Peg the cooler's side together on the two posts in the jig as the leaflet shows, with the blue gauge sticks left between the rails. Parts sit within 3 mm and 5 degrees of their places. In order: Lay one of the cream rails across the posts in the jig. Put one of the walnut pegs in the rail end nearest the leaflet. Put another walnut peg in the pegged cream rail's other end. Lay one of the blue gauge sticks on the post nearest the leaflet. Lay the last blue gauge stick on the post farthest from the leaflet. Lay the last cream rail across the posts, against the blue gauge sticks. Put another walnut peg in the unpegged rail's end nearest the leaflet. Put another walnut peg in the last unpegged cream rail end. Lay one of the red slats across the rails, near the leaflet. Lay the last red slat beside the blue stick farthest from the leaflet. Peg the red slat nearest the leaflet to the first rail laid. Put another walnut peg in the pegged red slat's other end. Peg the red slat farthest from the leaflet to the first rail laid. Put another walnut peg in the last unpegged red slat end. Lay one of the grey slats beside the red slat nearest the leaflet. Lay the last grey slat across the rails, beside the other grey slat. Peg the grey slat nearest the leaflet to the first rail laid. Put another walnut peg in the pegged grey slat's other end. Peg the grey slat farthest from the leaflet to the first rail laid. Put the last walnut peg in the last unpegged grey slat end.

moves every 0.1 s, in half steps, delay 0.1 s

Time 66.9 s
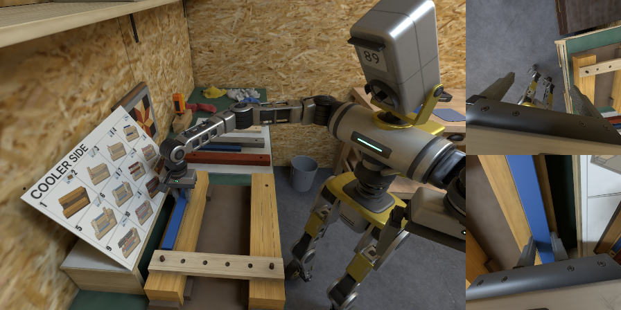C536 R452654389500600500400500508029e504596439 L570587294500600500414500551110e636558281

hold
hold
R500502500500500500513
hold
hold
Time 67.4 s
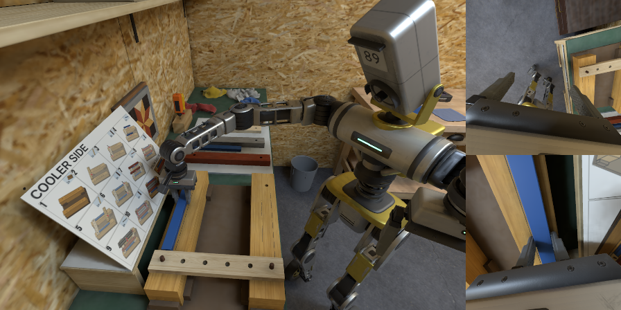C536 R452654389500600500400500508042e504596439 L570587294500600500414500551110e636558281

hold
R500496500
R500478500e499480502
R501456506500502500500e500470510
R508448530500512500500e499476539
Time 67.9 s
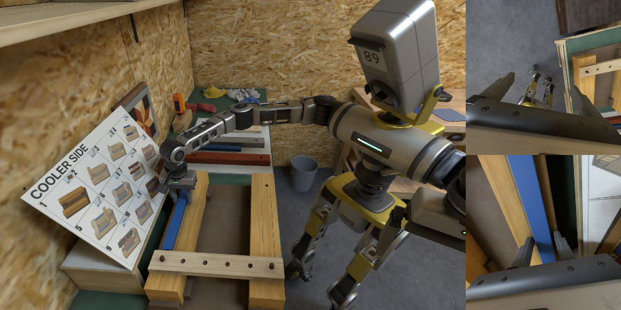C536 R452654389500600500400500508042e504595439 L570587294500600500414500551110e636558281

R517452557500524500500e501484570
R523470581500532500500e507492592
R527490592500536500500e516496601
R527502594500536500500e521502597
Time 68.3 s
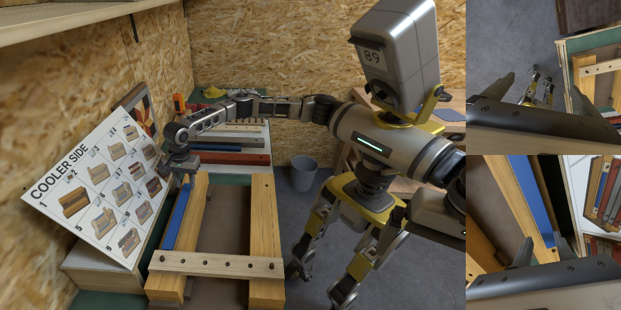C536 R455643400499600500403499523042e505591453 L570587294500600500414500551110e636558281

R529504593500538497500e528500590
R529504593500538497500
R527504594501538498500
R527506594500536500500
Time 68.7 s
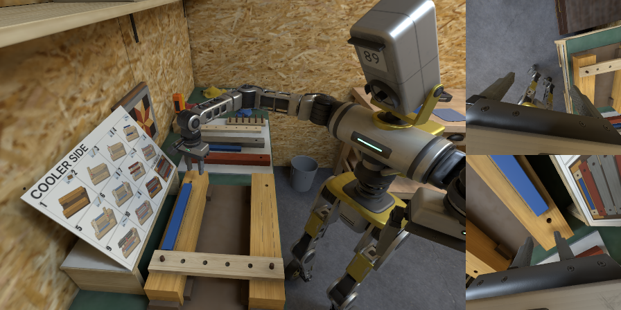C536 R461643420500600500413500549042e511591473 L570587294500600500414500551110e636558281

R527508594500536500500
R527508594501538498500
R527510594501538498500
R527512594500538500500
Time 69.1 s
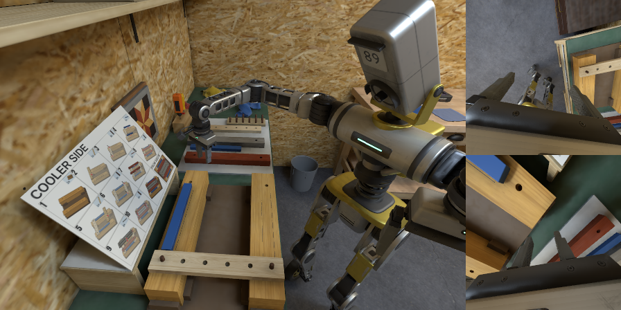C536 R468645441499600500430500571042e521592490 L570587294500600500414500551110e636558281

R527512594500536500500
R529514593500536500500
R529518593498538499500
R527522594500538497500
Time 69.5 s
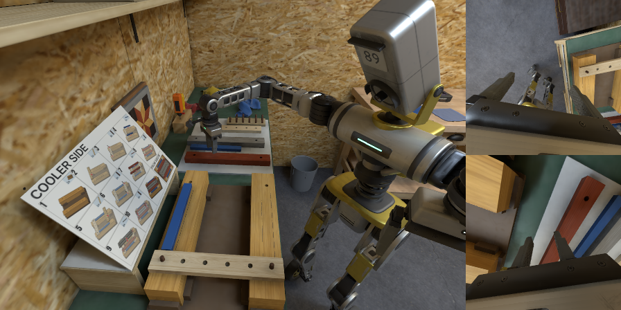C536 R474648461499600500452500588042e534592502 L570587294500600500414500551110e636558281

R527524594501536498500
R527528594500536500500
R526532593500538500500e553500526
R527540592500538500500e546502521
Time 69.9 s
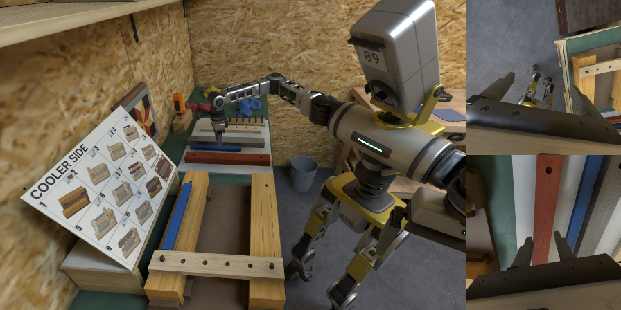C536 R480653482500600500479500598042e546591509 L570587294500600500414500551110e636558281

R525544588502534501500e539502518
R521538573502528501500
R515528551500520500500
R508516526501510498500
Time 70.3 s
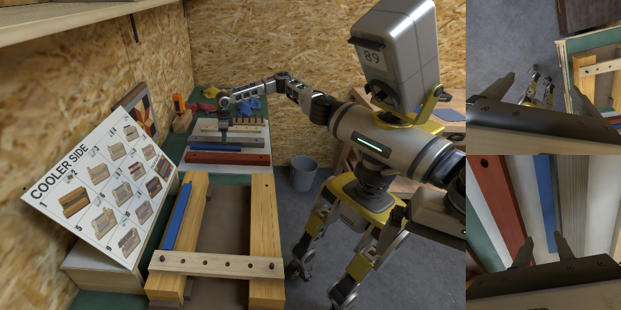C536 R485661500500600500504500600042e555592513 L570587295500600500414500551110e636558281

hold
R498500499500500500500
hold
R500498500500500500492
